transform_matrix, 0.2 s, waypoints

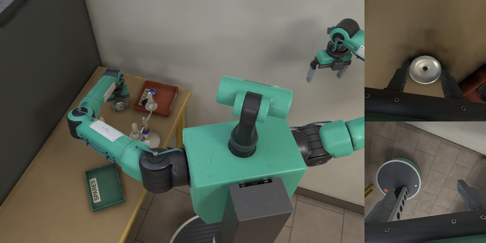R 354 -415 1231, 0 0 -100, 0 -100 0, 110. L 704 384 814, 0 -1 -100, 10 -99 1, 54. Base. Camera -460 257 2207, 58 -9 -81, -17 -98 -1
right matrix: 1.000 0.000 -0.001 0.354 0.000 -1.000 0.001 -0.415 -0.001 -0.001 -1.000 1.231; gripper: 0.110
left matrix: 0.995 0.102 -0.002 0.704 0.102 -0.995 -0.008 0.384 -0.002 0.008 -1.000 0.814; gripper: 0.054
base: 0.000 0.000 0.000

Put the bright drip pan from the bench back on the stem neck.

right matrix: 1.000 0.000 0.000 0.354 0.000 -1.000 0.001 -0.415 0.000 -0.001 -1.000 1.231
left matrix: 0.995 0.102 0.006 0.704 0.102 -0.995 -0.010 0.384 0.005 0.011 -1.000 0.814; gripper: 0.049
